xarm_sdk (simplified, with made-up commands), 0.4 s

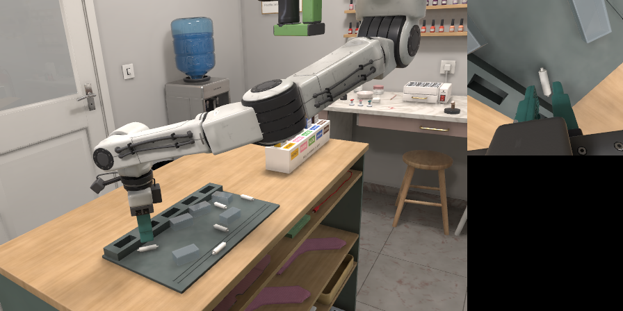R 605 510 56, 0 0 -100, -92 40 0, 21. Base. Camera -157 830 531, 74 -58 -35, -63 -77 -6
arm.set_servo_cartesian([604.9, 509.6, 56.0, -180.0, -0.1, -113.8])
arm.set_gripper_position(186)
base.move(0.0, 0.0, 0.0)

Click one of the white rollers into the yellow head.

arm.set_servo_cartesian([605.9, 510.2, 28.6, -180.0, -0.1, -113.3])
